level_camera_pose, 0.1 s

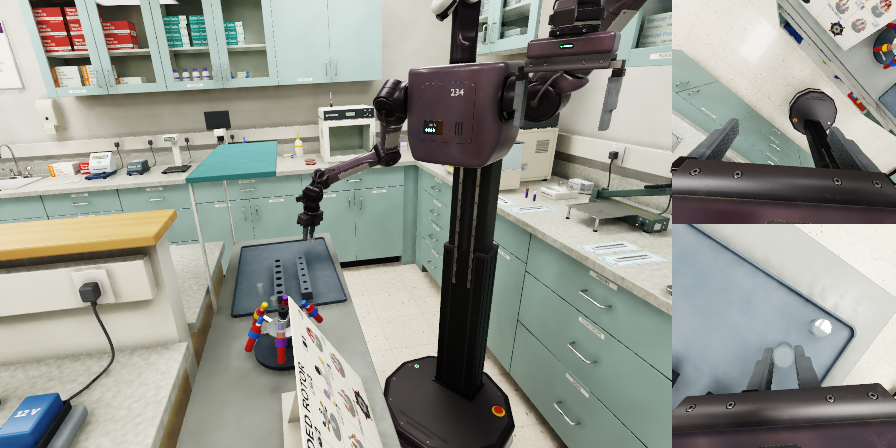R -153 623 1468, -19 96 18, 68 -1 73, 24. L 352 75 602, 0 100 0, -72 0 70, 110. Base. Camera 684, -2 36 93, 100 5 0
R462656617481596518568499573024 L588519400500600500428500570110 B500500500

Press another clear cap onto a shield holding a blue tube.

R461648608478596517565501576015
